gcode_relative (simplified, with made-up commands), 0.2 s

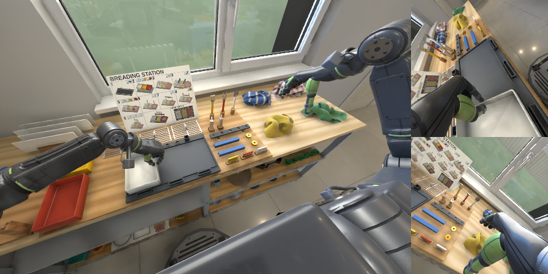R 373 -465 1093, 0 0 -100, 100 0 0, 96, tips 15 -12 123, 21 106 124, 4 106 125, -13 107 122, -28 104 102. L 455 62 860, 1 17 -99, -18 97 16, 0, tips 15 -36 124, 16 -55 125, 6 -45 63, -10 -43 56, -22 -42 51. Base. Camera 95 -29 1370, 62 -23 -75, -35 -94 0

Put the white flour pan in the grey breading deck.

T2 G91 G1 X0.0 Y0.0 Z0.0 A0.0 B0.0 C0.0 S12.4
T2 M100 (thumb) -0.2 4.2 0.1
T2 M100 (index) -0.8 -7.0 -0.1
T2 M100 (middle) 0.0 1.5 3.8
T2 M100 (ring) 0.2 2.1 4.6
T2 M100 (little) -0.4 1.1 3.1
